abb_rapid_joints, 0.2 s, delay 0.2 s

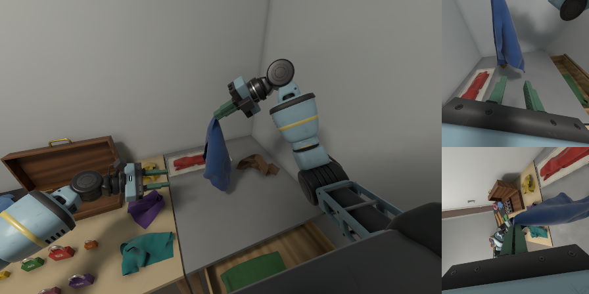R joints 65 21 -12 86 77 -98 45, 556 -161 1221, 27 78 -57, 2 -60 -80, 2. L joints 63 36 -66 84 127 -41 -92, 520 43 1027, 15 -94 -30, -94 -4 -35, 36. Torso joints 519. Base. Head -17 37. Camera 92 -26 1457, 76 -24 -60, -30 -96 0
T_ROB_R: MoveAbsJ [65.5,20.6,-11.9,86.3,76.6,-98.0,45.1], vmax, fine, tool0;
T_ROB_R: g_MoveTo 2.5;
T_ROB_L: MoveAbsJ [62.6,36.3,-66.4,84.2,127.3,-41.2,-92.4], vmax, fine, tool0;
T_ROB_L: g_MoveTo 36.0;
Set_torso [518.9];
Set_base [0.0,0.0,0.0];
Set_head [-17.2,37.2];

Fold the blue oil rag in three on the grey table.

T_ROB_R: MoveAbsJ [65.5,19.7,-10.3,85.1,77.0,-99.4,60.9], vmax, fine, tool0;
T_ROB_R: g_MoveTo 3.2;
